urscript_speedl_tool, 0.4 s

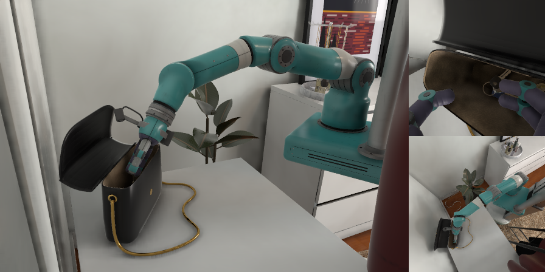R -140 335 582, -39 76 -52, -18 49 85, 45, tips 0 -30 108, 10 29 109, -10 30 109. Camera 449, 1 39 92, 100 -3 0

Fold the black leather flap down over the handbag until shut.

speedl(in_tool([0.061, -0.032, -0.141, 0.00, 0.11, -0.27]), a=5)
rq_move(143)
set_thumb([0.000, 0.000, 0.000])
set_index([0.000, 0.000, 0.000])
set_middle([0.000, 0.000, 0.000])
